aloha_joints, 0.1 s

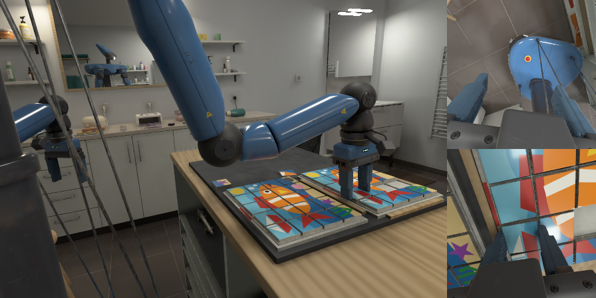R joints 66 13 98 1 -106 -101, 267 -618 903, 5 -7 -100, 58 -81 8, 47. L joints 1 -32 140 0 -109 -1, 235 217 911, 0 0 -100, 0 -100 0, 94. Torso joints 733. Base. Camera -368 -460 1172, 93 25 -25, 25 -97 -6
[0.014, -0.550, 2.445, 0.004, -1.895, -0.013, 1.00, 1.143, 0.220, 1.702, 0.017, -1.841, -1.760, 0.50, 0.733, 0.000, 0.000, 0.000]

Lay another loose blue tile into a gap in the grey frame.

[0.013, -0.550, 2.446, 0.004, -1.896, -0.013, 1.00, 1.142, 0.219, 1.701, 0.015, -1.839, -1.759, 0.66, 0.733, 0.000, 0.000, 0.000]
